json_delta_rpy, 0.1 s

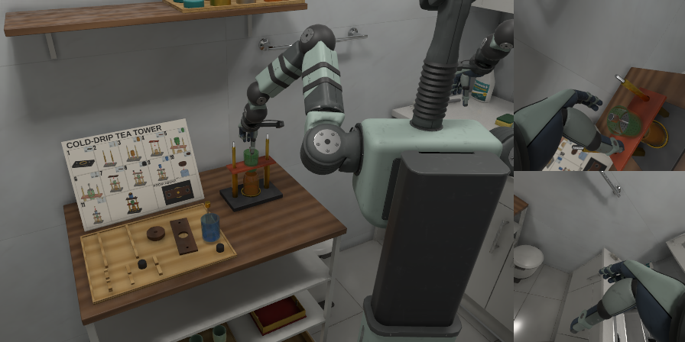R 419 -238 428, 0 0 -100, 100 0 0, 81, tips 13 -10 103, 18 89 104, 3 90 105, -11 90 102. L 490 399 221, 5 5 -100, -96 -27 -7, 67, tips 13 1 105, 20 -79 106, 6 -79 105, -8 -34 55. Base. Camera -768 360 879, 85 1 -52, 1 -100 0

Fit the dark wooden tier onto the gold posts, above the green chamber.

{"left": {"position": {"x": -13.0, "y": 17.1, "z": 7.4}, "rotation": {"roll": 0.0, "pitch": 0.0, "yaw": 5.4}}}
